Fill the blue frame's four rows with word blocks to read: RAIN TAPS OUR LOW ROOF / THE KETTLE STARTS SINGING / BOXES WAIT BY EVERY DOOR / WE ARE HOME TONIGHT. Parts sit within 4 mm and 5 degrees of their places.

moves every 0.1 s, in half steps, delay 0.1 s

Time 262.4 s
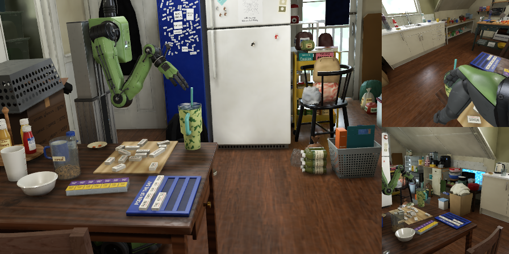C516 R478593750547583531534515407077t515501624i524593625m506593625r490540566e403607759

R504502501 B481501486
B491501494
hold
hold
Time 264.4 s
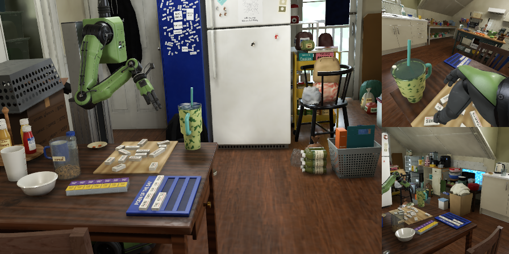C516 R447613726534594507518501402077t515501624i524593625m506593625r490540566e362601742

R417544437479496522500
R416544438479490522500
R417544441481484523500
R421546449485478524500
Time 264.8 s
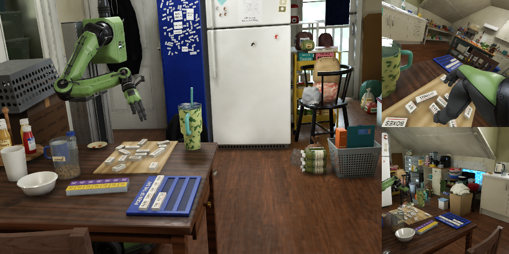C516 R430622713519598494523490403077t515501624i524593625m506593625r490540566e343585727

R426548458489474525500
R434552471495470524500
R440556483502468524500
R446564493509466519500
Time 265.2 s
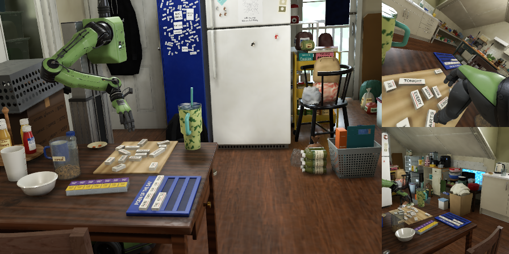C516 R415633704504599490544489411077t515501624i524593625m506593625r490540566e336560713

R451570499514468515500
R466568505514474508500
R481556509513482499500
R494532508
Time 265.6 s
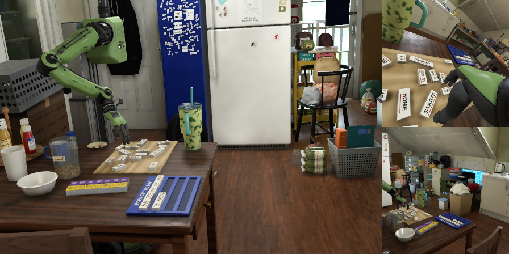C516 R406646705497600499561501421077t515501624i524593625m506593625r490540566e334553711

hold
hold
R503500500500500500500
R500500500
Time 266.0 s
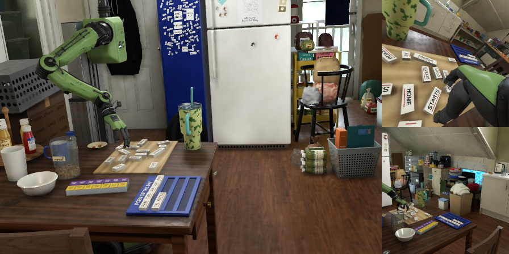C516 R406649705498600501563502423077t515501624i524593625m506593625r490540566e331556714

R500502500
R506518505500500497500
R514534511
R512538511500500497500
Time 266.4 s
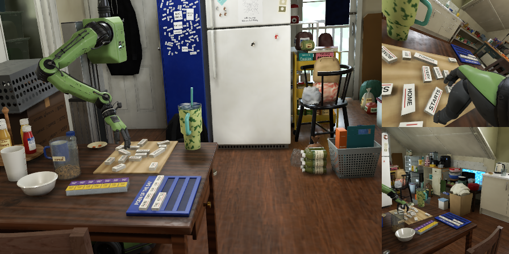C516 R406652706499600501563501423077t515501624i524593625m506593625r490540566e330559716

R506532505
R503526500
R501522498
R502514501
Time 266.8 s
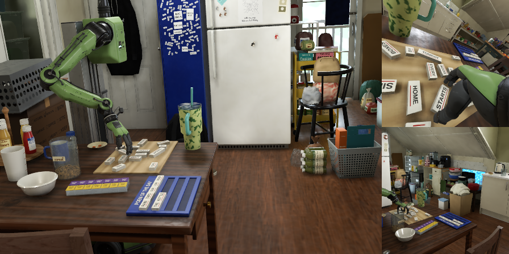C516 R408658707500600501564501423077t515501624i524593625m506593625r490540566e327573727

R499510502
hold
hold
hold
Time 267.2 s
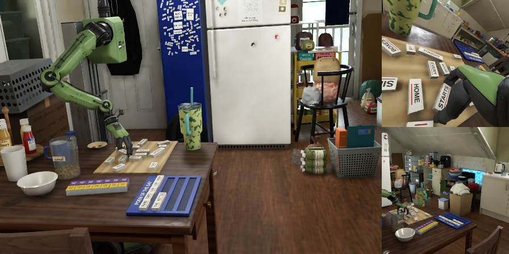C516 R408660707500600501564501423077t515501624i524593625m506593625r490540566e327574728

hold
Rt500505500i500495500m500496500
Rt500506500i500494500m500495500
Rt500506500i500494500m500495500
Rt500501500i500499500m500495500
Rt500503500i500498500m500499500
Rt501509501i500496501m500498500r500500499
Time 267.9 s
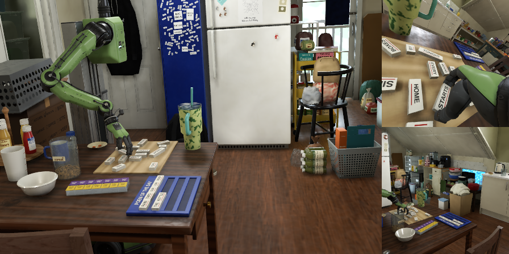C516 R408660707500600501563501423069t515504624i524588625m506588625r490540566e327574728

Rt501515500i499493500m500496499r500500497
Rt501515500i499492500m500494499
Rr500500497
R500496500r500500497
R500488500
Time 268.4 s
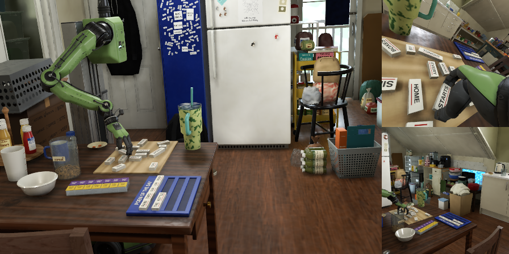C516 R408660707500600501563501423067t515506624i524588625m506588625r490540563e327574728

R500478500r500500497
R500468500
R500458500r500501497
R501448498499500502500
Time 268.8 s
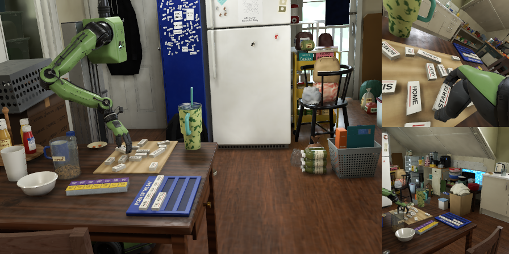C516 R408656707500600501563501423067t515506624i524588625m506588625r490541559e328569724

R504436491490506507500
R506428482479514512500t500514499r500501499
R503422480475520511500
R497422480474524508500
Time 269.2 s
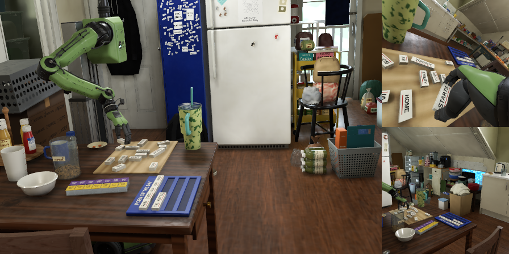C516 R408643704496600494560498420067t515506624i524588625m506588625r490542557e333557713

R491426486476528505500
R488432489477530501500
R485444494482532497500
R484456495488532493500
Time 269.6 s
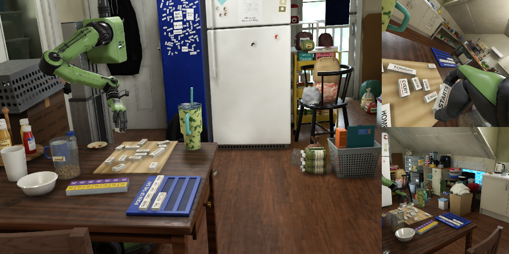C516 R406626700489597477542483411067t514506624i524588625m506588625r490542556e339551708

R483472500493534490500
R480484503496534485500
R482500507502534484500
R486512509505532484500
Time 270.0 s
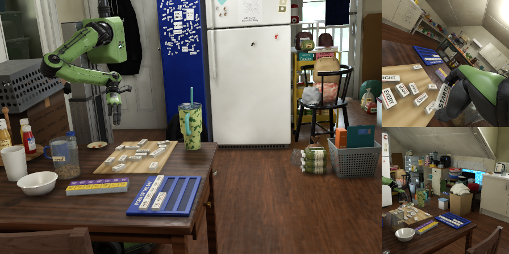C516 R403622700492596475521477405067t514506624i524588625m506588625r490542556e338555710

R488524513509530482500
R489528515509528482500
R492528514509524484500
R496524512507518488500
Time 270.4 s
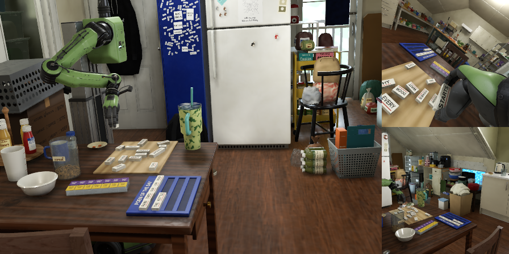C516 R401626703499598481497481402067t514506624i524588625m506588625r490542556e334563716

R500514507505510494500
hold
hold
R500500500
